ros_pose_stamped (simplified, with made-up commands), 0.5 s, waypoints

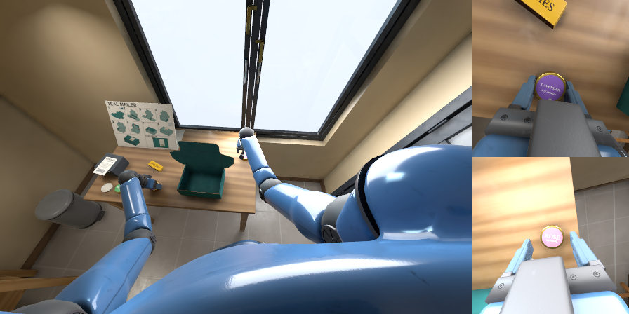R 649 -260 67, 24 -10 -97, -40 -92 0, 76. L 605 311 18, 24 -10 -97, -41 -91 0, 58. Base. Camera 99 -22 862, 54 -17 -82, -30 -95 0
right_pose: {position: {x: 0.6490, y: -0.2603, z: 0.0672}, orientation: {x: 0.970, y: -0.204, z: 0.129, w: 0.026}}
right_gripper: {position: 0.0765}
left_pose: {position: {x: 0.6045, y: 0.3110, z: 0.0181}, orientation: {x: 0.970, y: -0.206, z: 0.129, w: 0.027}}
left_gripper: {position: 0.0584}
base: {forward: 0.0000, left: 0.0000, turn_left: 0.000}

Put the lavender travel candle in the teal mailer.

right_pose: {position: {x: 0.6492, y: -0.2605, z: 0.0673}, orientation: {x: 0.970, y: -0.203, z: 0.131, w: 0.029}}
left_pose: {position: {x: 0.6033, y: 0.3089, z: 0.0431}, orientation: {x: 0.970, y: -0.206, z: 0.129, w: 0.026}}
left_gripper: {position: 0.0550}
base: {forward: 0.0000, left: 0.0001, turn_left: 0.001}
